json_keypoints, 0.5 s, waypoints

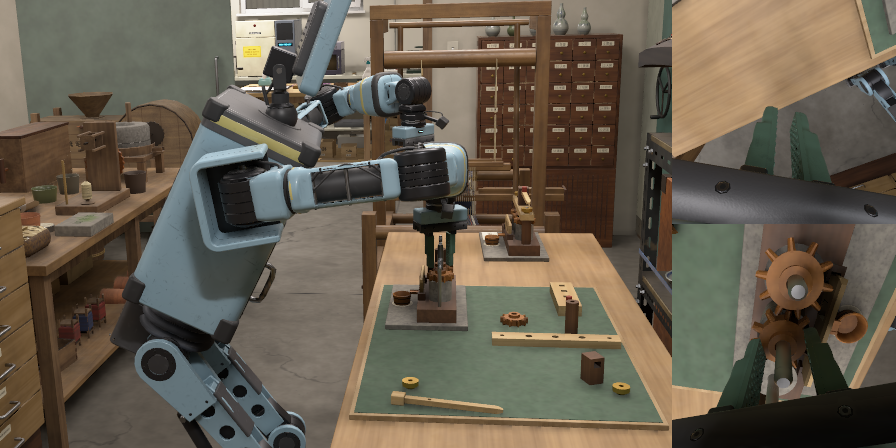R 458 -4 124, 0 -1 -100, -95 -30 0, 36. L 428 348 263, 0 0 -100, -73 -69 0, 14. Base. Camera 254 -1863 671, -1 97 -24, 100 1 -3
{"right": {"points": [458.2, -3.4, 244.1, 484.4, 4.3, 123.9, 431.2, -12.4, 124.2]}, "left": {"points": [427.6, 347.6, 382.9, 415.6, 336.2, 262.9, 440.0, 359.1, 262.9]}, "base": [0.0, 0.0, 0.000]}

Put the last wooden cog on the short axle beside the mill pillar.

{"right": {"points": [459.3, -5.1, 289.4, 485.5, 2.5, 169.2, 432.1, -14.2, 169.5]}, "left": {"points": [427.8, 347.5, 382.9, 415.8, 336.1, 262.9, 440.2, 359.1, 262.9]}, "base": [-0.1, 0.1, 0.000]}
